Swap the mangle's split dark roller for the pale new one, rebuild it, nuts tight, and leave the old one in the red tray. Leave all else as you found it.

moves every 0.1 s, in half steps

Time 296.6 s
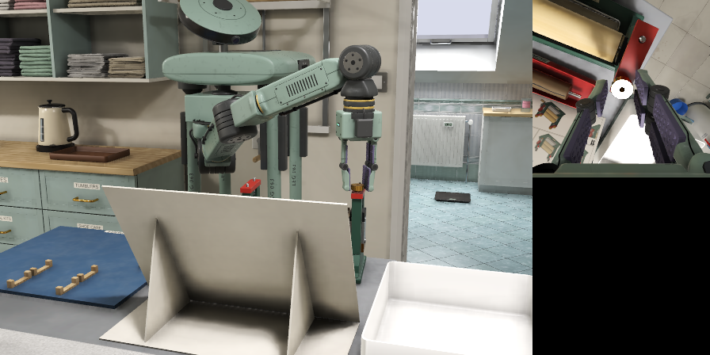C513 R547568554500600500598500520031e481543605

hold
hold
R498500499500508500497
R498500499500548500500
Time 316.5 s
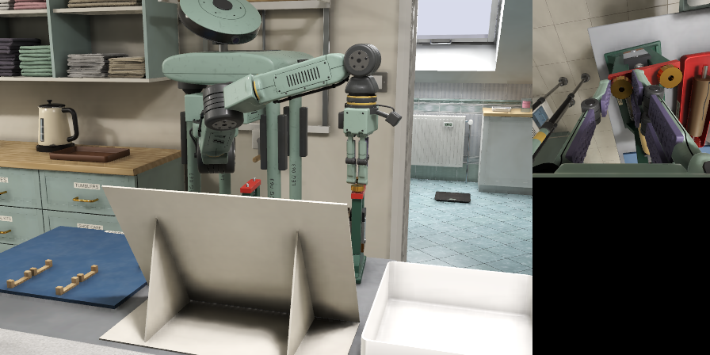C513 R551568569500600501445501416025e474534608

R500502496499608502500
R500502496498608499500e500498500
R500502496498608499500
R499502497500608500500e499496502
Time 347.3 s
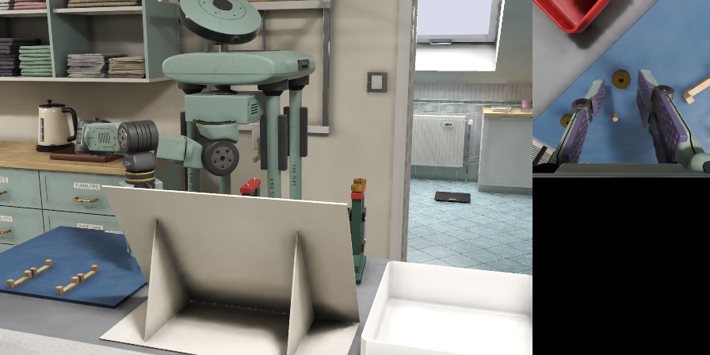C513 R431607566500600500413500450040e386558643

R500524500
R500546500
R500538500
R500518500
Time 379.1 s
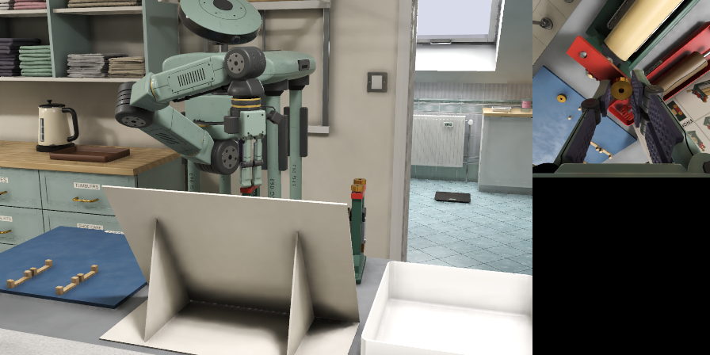C513 R489569569500600500538500408024e419534620

R497500498500608500500e500498500
R496500500500608500500e501496503
R496500500500608500500e502496501
R496500500502606501500e502498501
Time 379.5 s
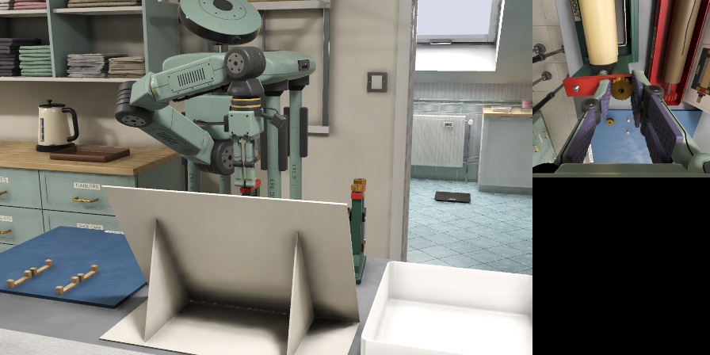C513 R489569569501600500460500408024e419534620

R496500500502608501500e500506496
R497500501502608501500e500498500
R497500501502608501500e500500500
R497500501500608500500e500496504
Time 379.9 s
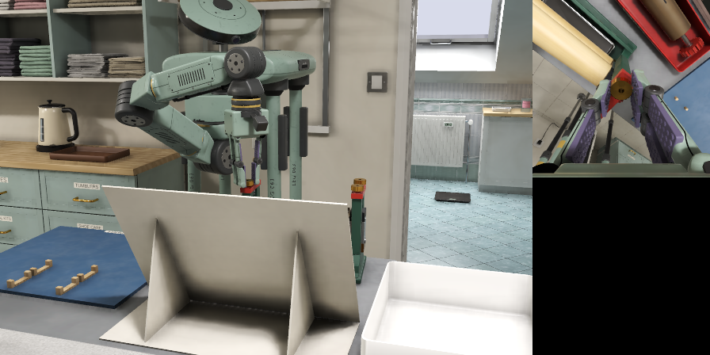C513 R489569569500600500406500466024e419534620

R497500501500606500500e500500500
R497500501500606500500e498502499
R497500501502606501500e499504497
R497500501500602500500
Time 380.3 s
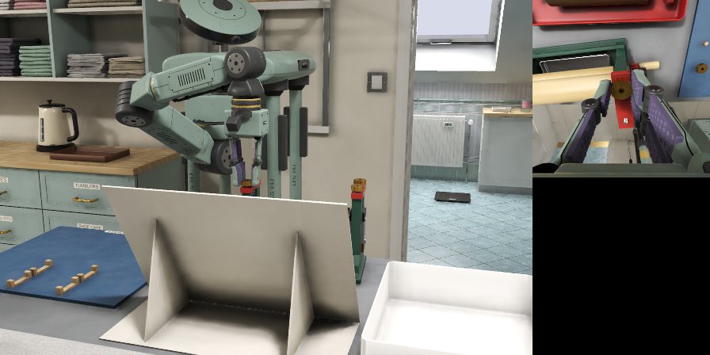C513 R489569569500600500410500544024e419534620

R497500501500584500500e498504499
R497500501500568500500e499510495
R499500502500564500500
R499500502500564500500e499504497
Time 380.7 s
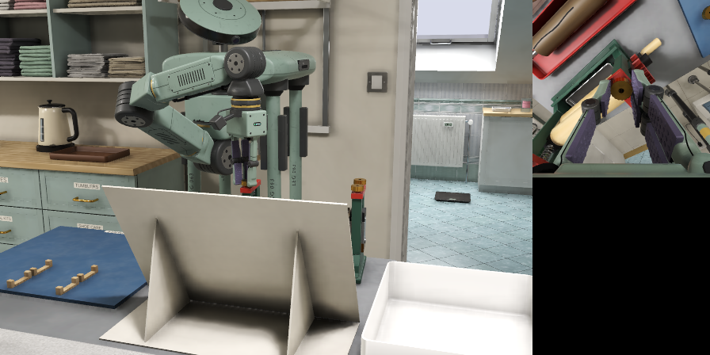C513 R489569569500600499442500582024e419533621

R499500502500564500500
R499500502501552498500e499498502
R500500500501528498500
R500500500502510501500
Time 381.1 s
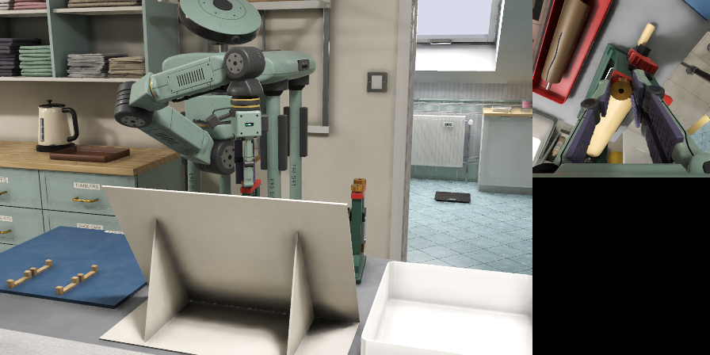C513 R489569569500600500479501598025e419534620

hold
hold
R500500500500502500511
hold
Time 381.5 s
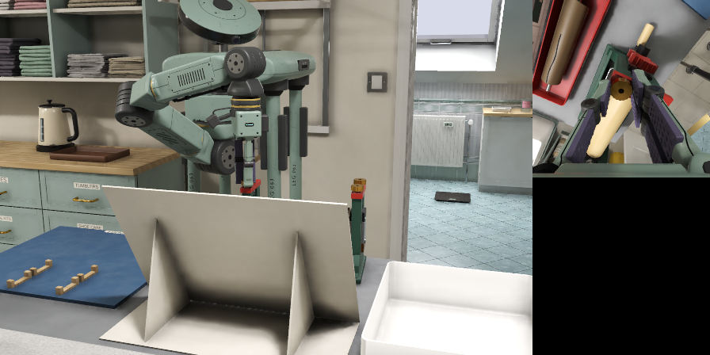C513 R489569569500600500480500598025e419534620

hold
hold
R500494500
R500480500
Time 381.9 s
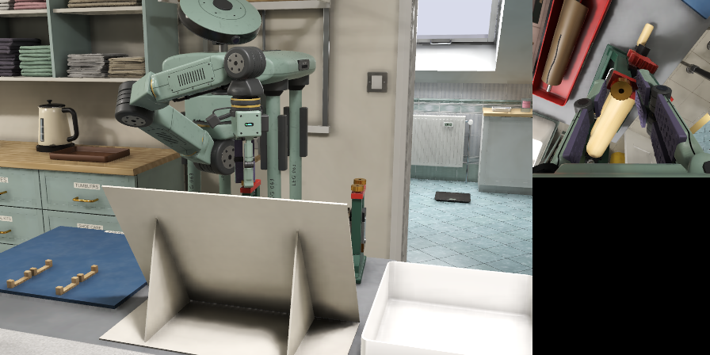C513 R489568569500600500481500598036e419534620

R492466505500492500504
R478458513500476500500
R452460525500454500500
R425480539500428500500
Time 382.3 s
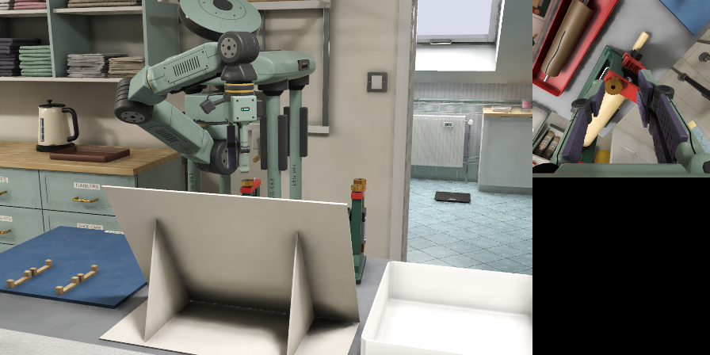C513 R484560572500600500463500593040e417532623

R406508549500410500500
R406542549500404500500e412556546
R415568545502404501500e419542561
R424584541503402502500e428532571
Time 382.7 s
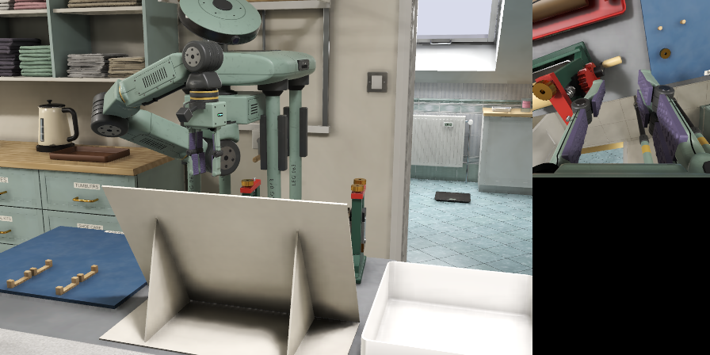C513 R464568582500600499411501546040e398542634

R431594538502400501500e435530573
R435596536500400500500e441536572
R435596536502402501500e449532574
R438594533502404501500e456542567
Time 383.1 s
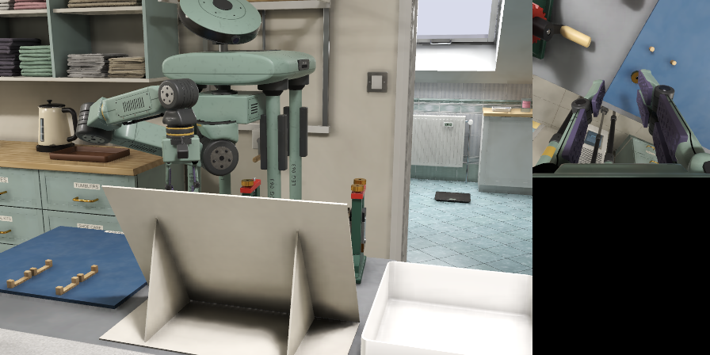C513 R449589590500600500404500472040e385550650

R449590528500412500500e465538558
R466578517500436500500e478528541
R482556510502462501500
R492526505500484500500
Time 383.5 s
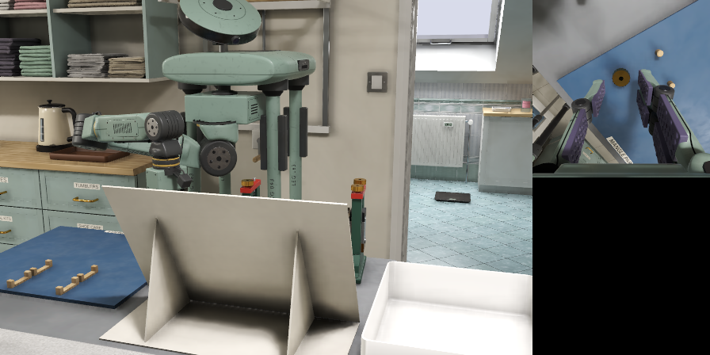C513 R440606594500600500429500430040e379557659

hold
R500500500
hold
R500510500
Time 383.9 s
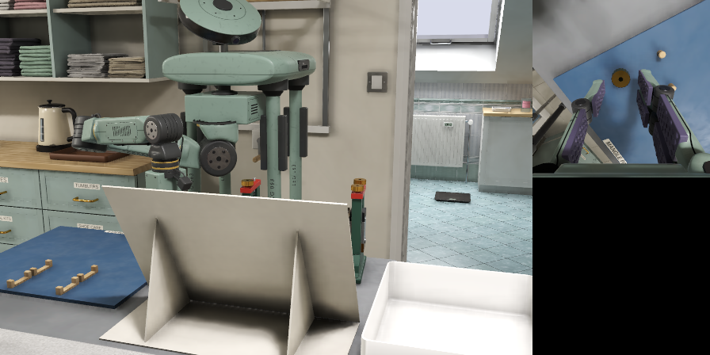C513 R440607594500600500430500429040e378558660

R503534499
R503546499
R501532498
R500512500
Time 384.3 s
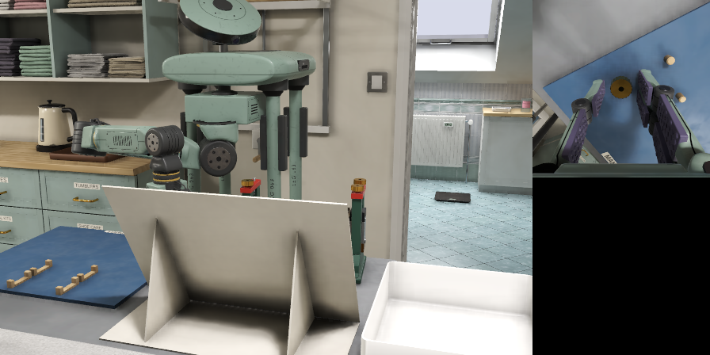C513 R441614594500600500430500429040e378561659

hold
hold
R500500500502500501483
hold
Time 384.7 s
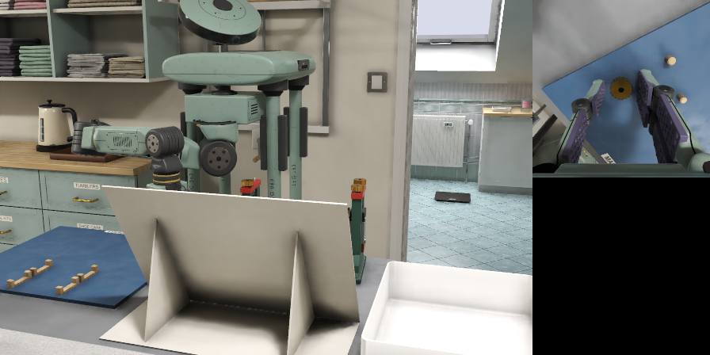C513 R441615594500600500430500429040e378561659

hold
hold
hold
hold
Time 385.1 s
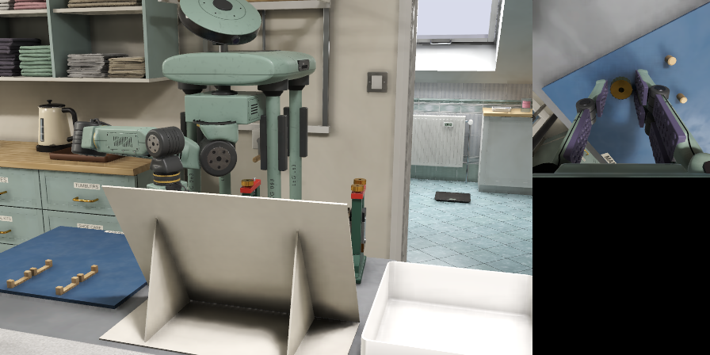C513 R441615594500600500430500429029e378561659

hold
R500500500500500500496
hold
hold
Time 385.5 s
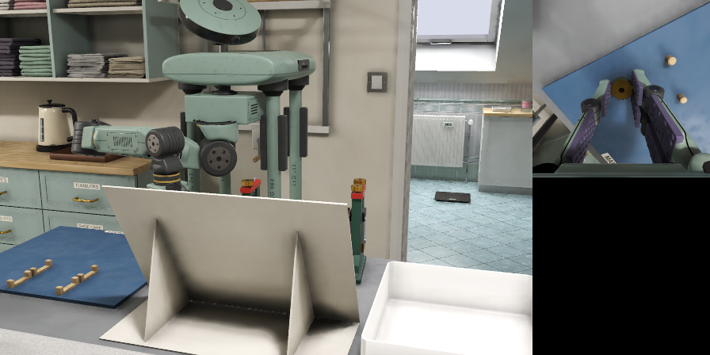C513 R441615594500600500430500429025e378561659

hold
hold
R503472499500488500500
R508442498500472500500
R518428497500446500500
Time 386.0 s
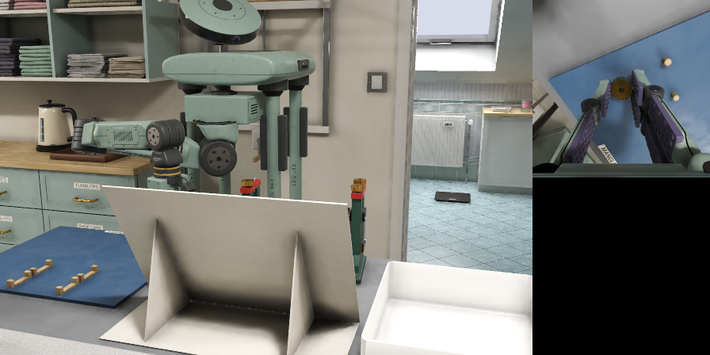C513 R441608594500600500438500422025e379559658

R527424493500422500500e518458478
R536424491500410500500e523456469
R543428491500408500500e525468461
R546432490500410500500e531460463
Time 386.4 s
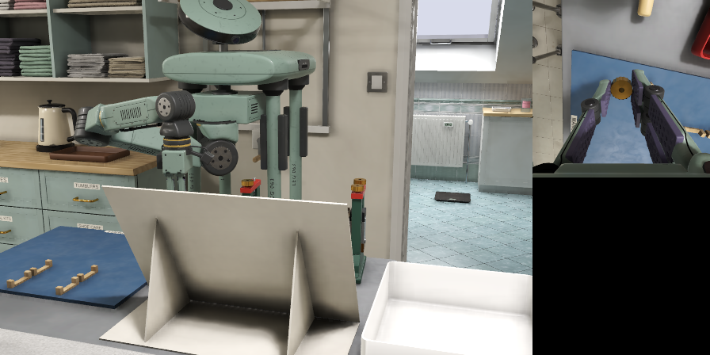C513 R448593593500600500488500401025e383551651

R547432488500408500500e532468458
R548432489500408500500
R546434490500408500500e535480453
R547436488500410500500e540466461
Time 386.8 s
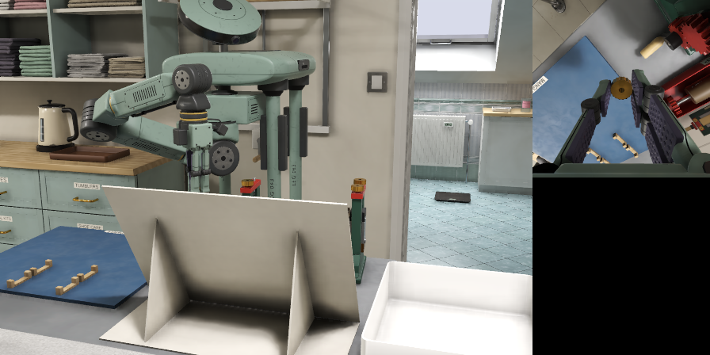C513 R459576590500600500563500422025e391545642

R548436489500410500500e545476452
R553440490500408500500e548476454
R559444486500406500500e554470456
R566456483500410500500e558484446
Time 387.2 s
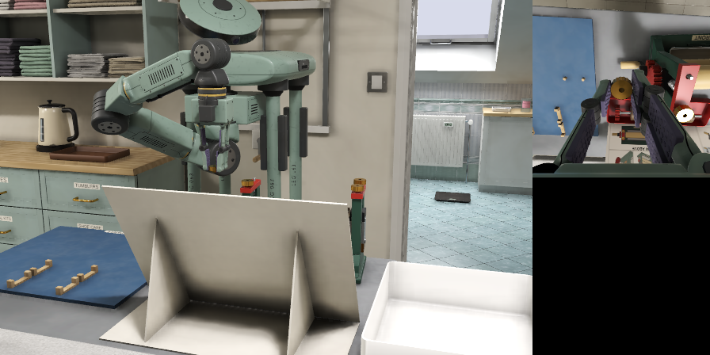C513 R471563588500600500598500481025e402539632

R575470484500408500500e562496439
R577494483500410500500e558492453
R576510482498412499500e554502456
R557528487498436499500e537520461
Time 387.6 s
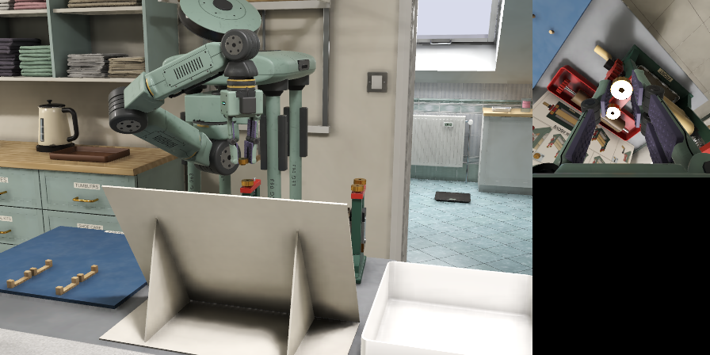C513 R488560584500600500588500548025e415538620

R536540491498462499500
R516528496500482500500
hold
hold
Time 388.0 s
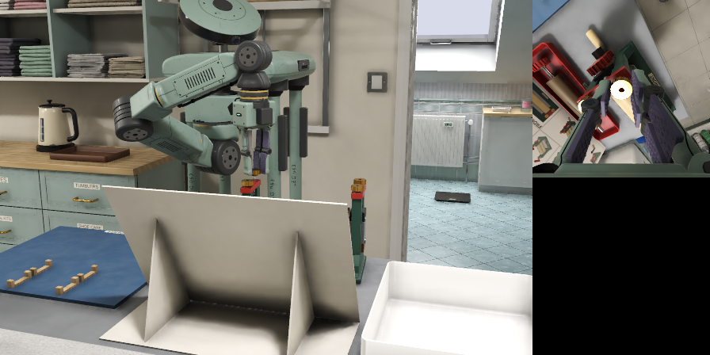C513 R493566583499600500577500563025e418542616

hold
R498502499
R497504498
R497506501
R499506502
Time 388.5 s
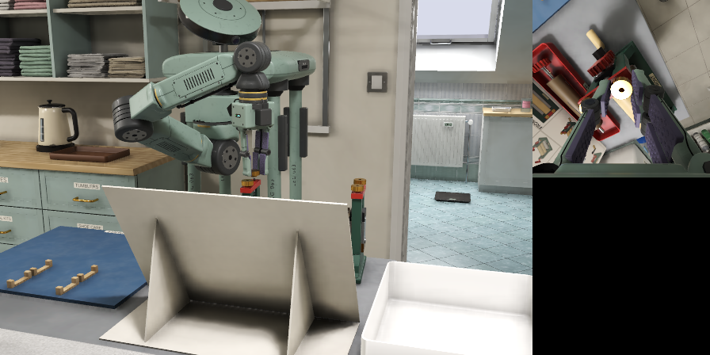C513 R492566583500600500578500563025e417542616

R500508500
R500508500498508499500
R500504500498548499500
R498500499500590500500
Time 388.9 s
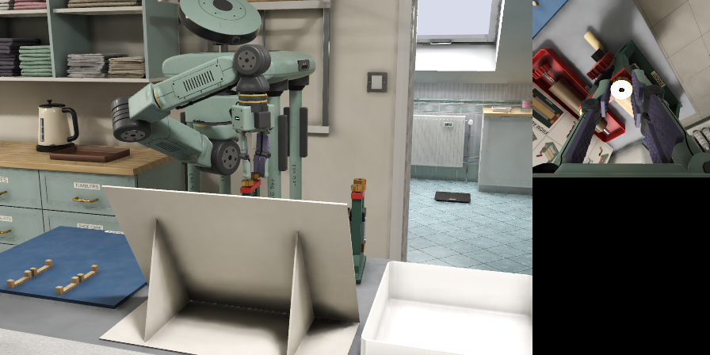C513 R492568583500600499582500557025e416541618

R498500499500606500500
R498500499500612500500
R498500499500610500500e499472518
R498500499500612500500e500492504
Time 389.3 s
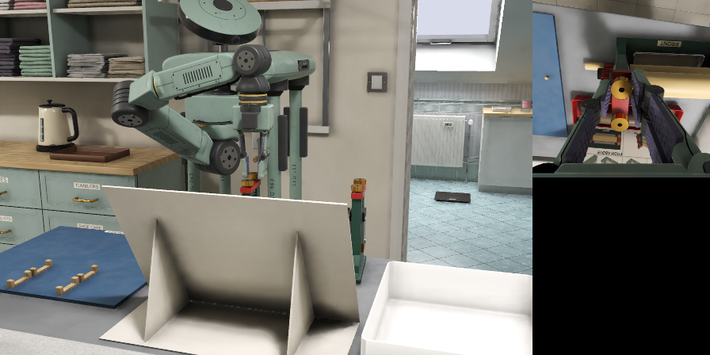C513 R492568583500600500595500469025e416534623

R498500499500610500500e499498502
R498500499500612500500e500502500
R498500499500608500500e498504499
R498500499500608500500e501496503
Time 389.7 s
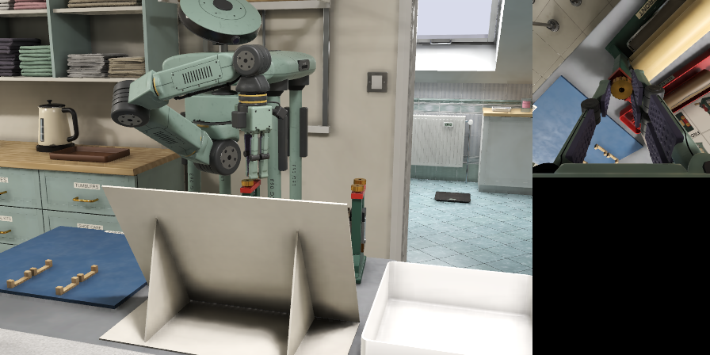C513 R492568583500600500551500414025e416534623

R498500499500606500500e500498500
R498500499499606502500e501496503
R498500499500608500500e502498501
R498500499500608500500e500506496
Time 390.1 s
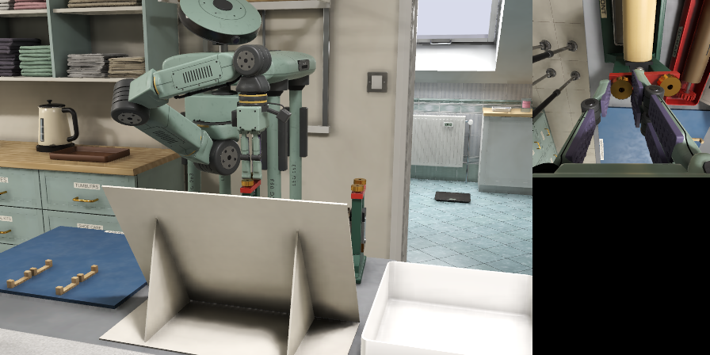C513 R493568583500600500462500407025e416533623

R498500499500606500500e501500498
R498500499500606500500e499498502
R498500499500606500500e500500500
R497500498502606501500e501502498
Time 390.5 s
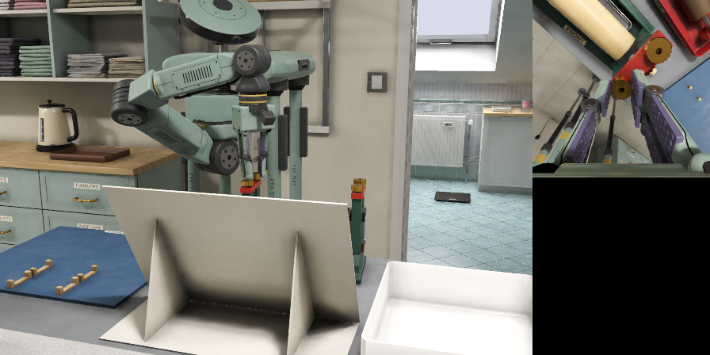C513 R493568583500600500407500463025e416533623

R498502499502606501500e501502498
R498502499500606500500e498502499
R498502499500606500500e498496503
R497502501500604500500e500500500
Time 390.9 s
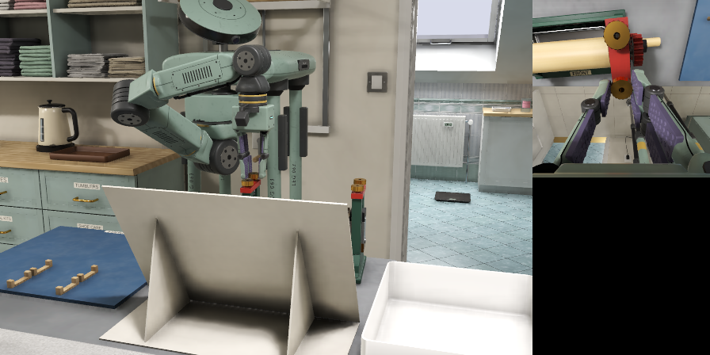C513 R493568583501600500409500542025e416533623

R497502501500606500500e500508496
R497502501502604501500e502498501
R497502501502606501500e501494503
R497502501500600500500e500492504
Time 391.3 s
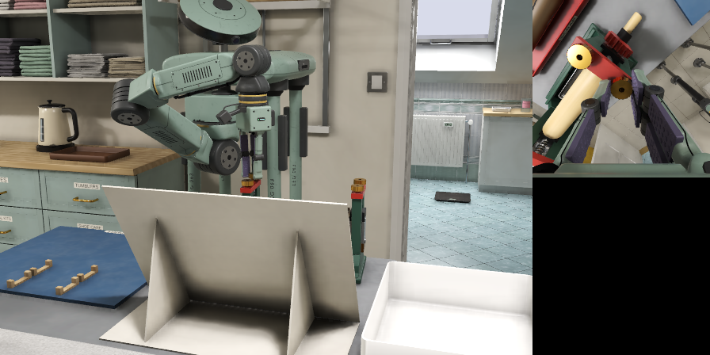C513 R493568583500600500466500594025e416533623

R497502501500562500500
R497502501502522501500
hold
hold
